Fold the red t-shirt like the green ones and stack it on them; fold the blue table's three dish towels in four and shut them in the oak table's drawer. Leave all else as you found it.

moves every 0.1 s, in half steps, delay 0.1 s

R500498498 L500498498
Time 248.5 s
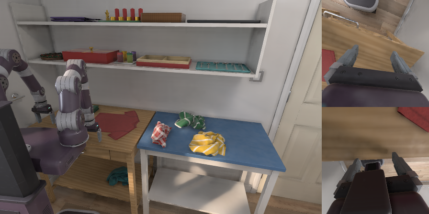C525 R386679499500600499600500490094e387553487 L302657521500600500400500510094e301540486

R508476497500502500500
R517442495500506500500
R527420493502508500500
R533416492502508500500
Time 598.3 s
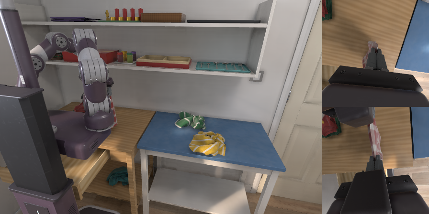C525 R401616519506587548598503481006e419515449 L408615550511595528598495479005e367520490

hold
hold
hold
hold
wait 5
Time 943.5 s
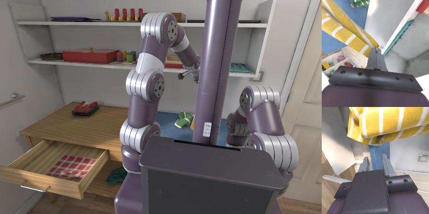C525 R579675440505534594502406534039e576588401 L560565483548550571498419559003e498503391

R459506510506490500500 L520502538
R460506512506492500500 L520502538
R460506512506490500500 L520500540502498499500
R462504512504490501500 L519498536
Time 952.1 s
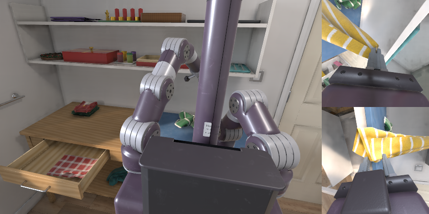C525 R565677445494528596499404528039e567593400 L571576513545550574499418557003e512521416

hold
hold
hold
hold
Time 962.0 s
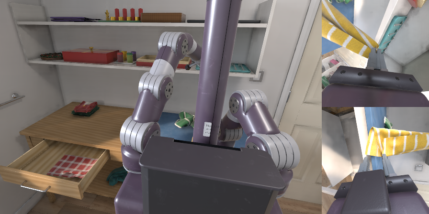C525 R565677445494528596499404528039e567593400 L571558512546547575497416554003e509516412

hold
hold
hold
hold
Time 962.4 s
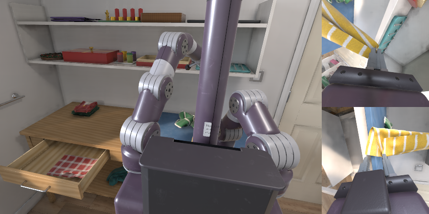C525 R565677445494528596499404528039e567593400 L571558512546547575497416554003e509516412

hold
hold
hold
hold
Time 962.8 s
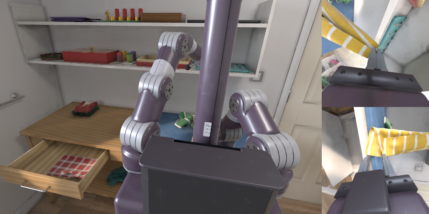C525 R565677445494528596499404528039e567593400 L571558512546547575497416554003e509516412

hold
hold
hold
hold
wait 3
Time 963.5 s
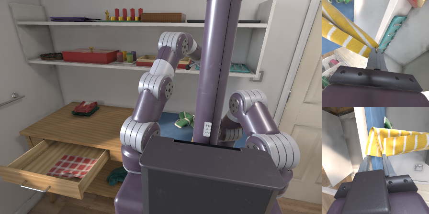C525 R565677445494528596499404528039e567593400 L571558512546547575497416554003e509516412

hold
hold
hold
hold
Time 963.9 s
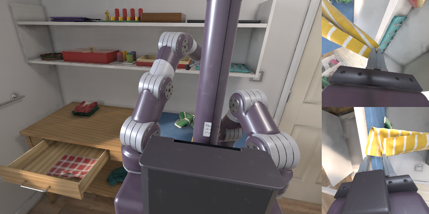C525 R565677445494528596499404528039e567593400 L571558512546547575497416554003e509516412

hold
hold
hold
hold
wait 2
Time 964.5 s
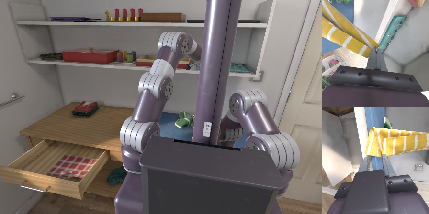C525 R565677445494528596499404528039e567593400 L571558512546547575497416554003e509516412

hold
hold
hold
hold
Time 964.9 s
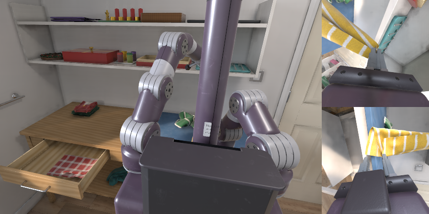C525 R565677445494528596499404528039e567593400 L571558512546547575497416554003e509516412

hold
hold
hold
hold
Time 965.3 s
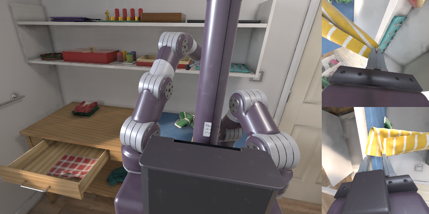C525 R565677445494528596499404528039e567593400 L571558512546547575497416554003e509516412

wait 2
R503514503502500499504 L499496498
R507528510504500499508 L499492498
R508530514504500501500 L499492498
R507526515502500501504 L501492498
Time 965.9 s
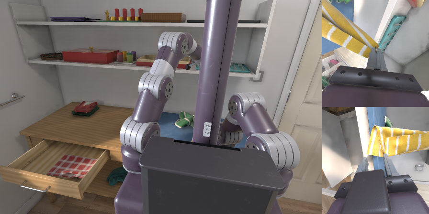C525 R566681447494526596498403526047e568597400 L571558512546547575497416554003e509516412

R505522517502500499500 L499492496
R506516519502500499500 L499494496
R505510524502500499500 L499494496
R502506527
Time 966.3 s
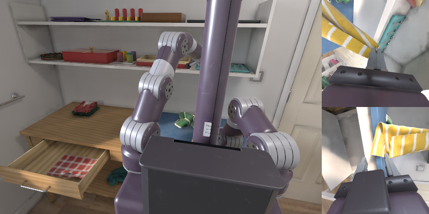C525 R567686450494524597499403524051e570603401 L572557512546547575497416554003e509515411

R499504530 L499494498
R498502534502500499500 L499494498
R496502537 L499494496
R494500537501500502500
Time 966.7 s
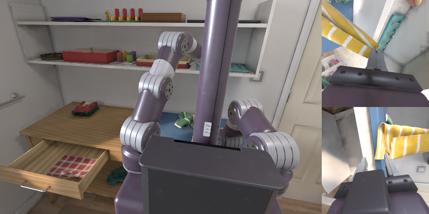C525 R567687459494523597498403523051e571605402 L572556512546547575497416554003e509515411

R494498523 L499496496
R498498507500500500500
hold
hold
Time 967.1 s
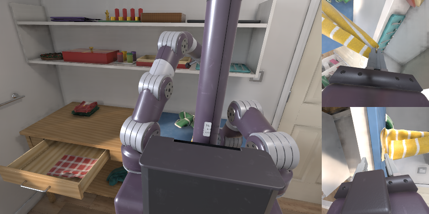C525 R567688463494522597499403522051e570606403 L572556512546547575497416554003e509515411

hold
hold
hold
hold
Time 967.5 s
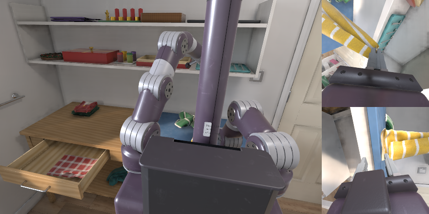C525 R567688463494523597499403523051e570606403 L572556512546547575497416554003e509515411

hold
hold
hold
hold
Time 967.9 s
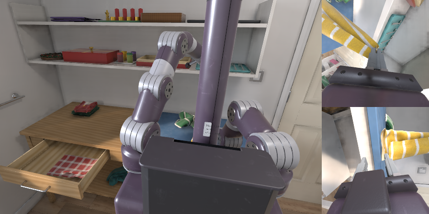C525 R567688463494523597499403523051e570606403 L572556512546547575497416554003e509515411

hold
hold
hold
hold
hold
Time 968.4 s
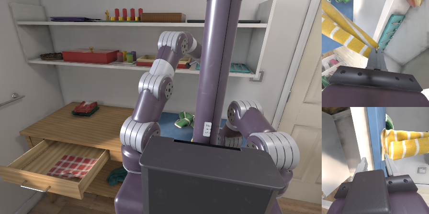C525 R567688463494523597499403523051e570606403 L572556512546547575497416554003e509515411

hold
hold
hold
hold
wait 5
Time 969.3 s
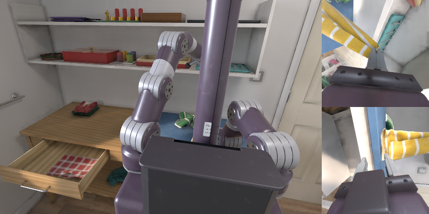C525 R567688463494523597499403523051e570606403 L572556512546547575497416554003e509515411

hold
R499496498498500501507
R502494499489500499500 L499500496
R502490501481500499506 L498504492
R502490501477500499500 L497506490
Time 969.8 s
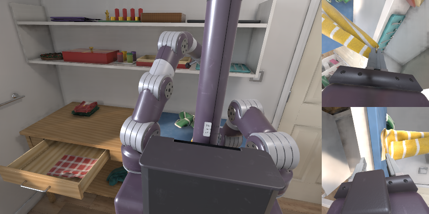C525 R567688463494524597499403524058e570603404 L572556512546547575497416554003e509515411

R504492501475500499506 L497506490
R505494503475500499500 L500506492
R506496507474500497505 L500508492
R507500508472500498500 L497508490498500501500
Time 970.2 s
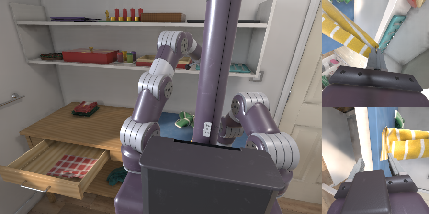C525 R568686463495543590498410543070e571592407 L571558511547547575497416554003e509515410

R507500510470500499505 L497508490
R508502514468500497500 L498510492
R509504516466500498505 L500510492498500501500
R507506515466500500500 L500508492
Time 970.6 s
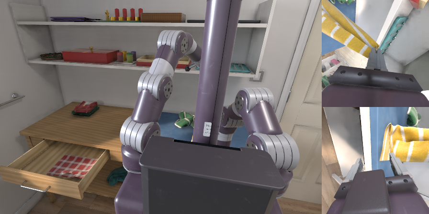C525 R569687466496561579496421561080e573582410 L571560509546548575497416555003e509514410

R505506509468500499500 L498508492
R503506503481500499500 L498510492
R500508500 L498510492
R499514498 L500510494
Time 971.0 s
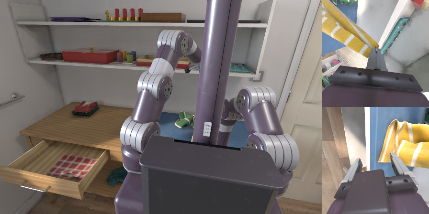C525 R571688468496576564496435576085e574577413 L571563508546548574497417556003e509514410

R499514498 L500508494
R499510498
L499500496
hold
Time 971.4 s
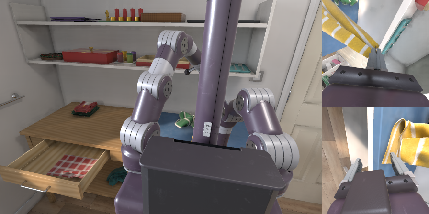C525 R571691468496576564496435576085e574579414 L571565508546548574497417556003e509514410

hold
hold
hold
hold
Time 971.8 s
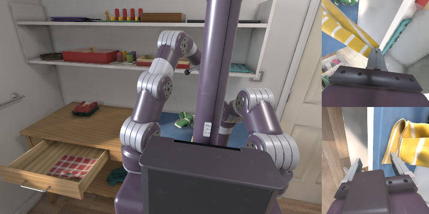C525 R571691468496576565496435576085e574580414 L570565508546548574497417556003e509515410

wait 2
R499504498
hold
R499506498
hold
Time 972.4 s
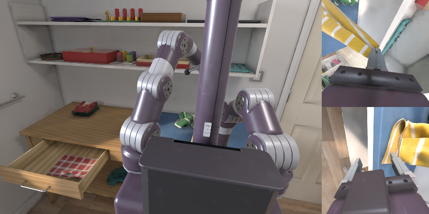C525 R571691468496576565496435576085e574580414 L570565508546548574497417556003e509515410

hold
hold
hold
R498504492 L500504494
R497504484 L499508490498500501500
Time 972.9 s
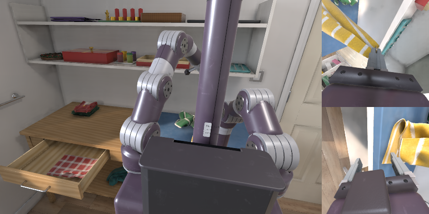C525 R571691468496575566496434575085e574580413 L570565508546548574497417556003e509515410

R497504478 L498508488
R498504473 L500508487
R498504473 L500508485500502500500
R498504473 L500510485
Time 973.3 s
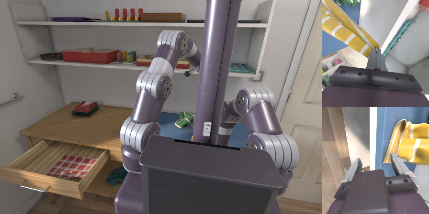C525 R571691466496576565496434575086e573579413 L570567506547549574498418557003e509514409

R496504474 L500510487498500501500
R497504476 L500510487
R499504475 L500510487
R499504475 L500508487
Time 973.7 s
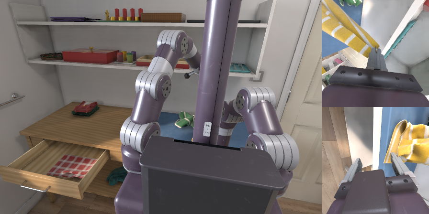C525 R570691462496576565496435575086e573579412 L570570504547550573498418558003e509514408

R499504482 L499506490
L500502494500498500500
R499504490
hold
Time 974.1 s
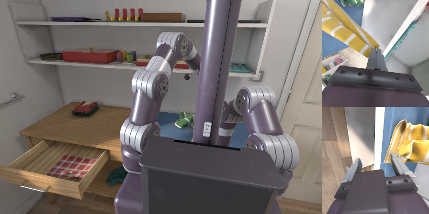C525 R570691460496576565496435575086e573579412 L570571503547550572498419558003e508516408

hold
hold
hold
hold
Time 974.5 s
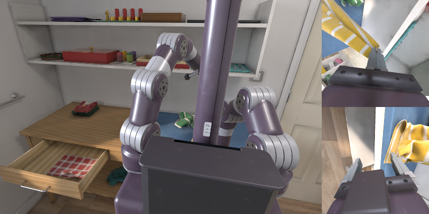C525 R570691460496576565496435576086e573579412 L570571503547551572498419558003e508516407

hold
hold
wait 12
R500504485
R498504480
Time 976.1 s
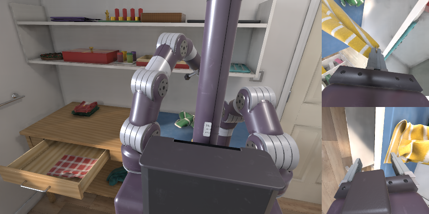C525 R570691460496576565496435576086e573579412 L570571503547551572498419558003e508516407

R498504480
R497504484498500499486
R497502490504502499500
R498506488506504500485
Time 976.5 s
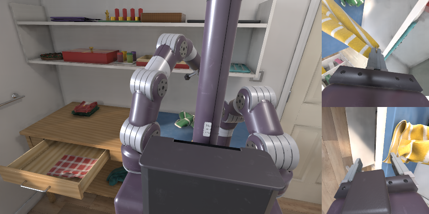C525 R570690459496575566496434575073e572578411 L570571503547550573498419558003e508517407

R499500496511504501500
R498502494509504502484
R498494501511504501500
R498496499509504502483
